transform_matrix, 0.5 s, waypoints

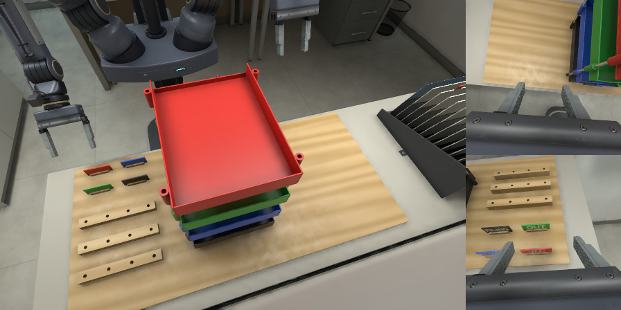R 502 -314 135, 71 1 -71, 1 -100 0, 96. L 505 342 352, 42 0 -91, 1 -100 0, 60. Base. Camera 1012 9 749, -50 17 -85, 29 96 3
right matrix: 0.706 0.009 0.708 0.502 0.003 -1.000 0.009 -0.314 0.708 -0.004 -0.706 0.135; gripper: 0.096
left matrix: 0.907 0.006 0.421 0.505 0.005 -1.000 0.003 0.342 0.421 -0.001 -0.907 0.352; gripper: 0.060
base: 0.000 0.000 0.000

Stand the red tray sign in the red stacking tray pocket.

right matrix: 0.707 0.005 0.707 0.516 0.001 -1.000 0.006 -0.290 0.707 -0.004 -0.707 0.050
left matrix: 0.907 0.006 0.421 0.505 0.005 -1.000 0.004 0.342 0.422 -0.001 -0.907 0.352
